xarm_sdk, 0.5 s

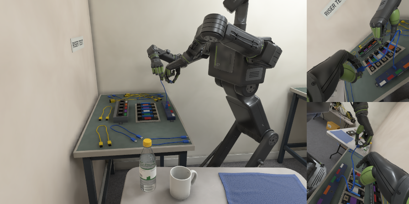R 351 -281 226, -8 27 -96, 25 94 24, 15, tips 15 25 125, 15 68 126, 7 44 74, -10 40 66, -21 39 60. L 359 -125 248, 10 -7 -99, -91 40 -12, 12, tips 14 -32 124, 23 -59 125, 6 -59 125, -10 -43 56, -22 -42 51. Base. Camera 862 927 553, -33 -88 -35, -94 35 -1
right.set_servo_cartesian([350.8, -280.8, 225.5, 165.8, -7.9, 167.2])
right.set_gripper_position(136)
right.move_thumb(14.9, 25.4, 124.7)
right.move_index(15.4, 68.0, 125.7)
right.move_middle(6.6, 43.6, 74.4)
right.move_ring(-9.5, 40.2, 65.6)
right.move_little(-20.9, 39.4, 59.8)
left.set_servo_cartesian([358.8, -125.3, 248.3, -173.0, -1.5, -114.0])
left.set_gripper_position(109)
left.move_thumb(14.2, -32.0, 123.8)
left.move_index(23.3, -59.2, 125.1)
left.move_middle(6.2, -59.4, 125.2)
left.move_ring(-10.3, -42.6, 56.0)
left.move_little(-21.9, -42.0, 51.1)
base.move(0.0, 0.0, 0.0)

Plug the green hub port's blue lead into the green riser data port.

right.set_servo_cartesian([363.9, -278.1, 229.3, 133.5, 0.1, 167.7])
right.set_gripper_position(139)
right.move_thumb(14.9, 25.5, 124.7)
right.move_index(15.4, 67.8, 125.7)
right.move_middle(6.6, 43.7, 74.5)
right.move_ring(-9.5, 40.2, 65.5)
right.move_little(-21.6, 39.4, 59.1)
left.set_servo_cartesian([331.6, -203.6, 221.0, -172.8, -22.2, -112.6])
left.set_gripper_position(0)
left.move_thumb(16.2, -44.0, 120.8)
left.move_index(22.9, -52.5, 123.5)
left.move_middle(6.0, -52.6, 122.2)
left.move_ring(-10.5, -42.9, 55.8)
left.move_little(-21.4, -41.6, 51.0)
base.move(0.1, -0.1, 0.0)
